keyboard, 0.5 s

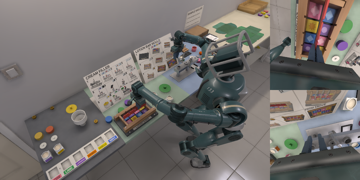R 315 889 1193, 0 100 -1, 79 0 61, 21. L -21 959 719, 0 100 0, -62 0 79, 3. Base. Camera 1056, -3 73 68, 100 5 0

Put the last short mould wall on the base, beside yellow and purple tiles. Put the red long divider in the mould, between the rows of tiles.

R> w1 L> f7 x3
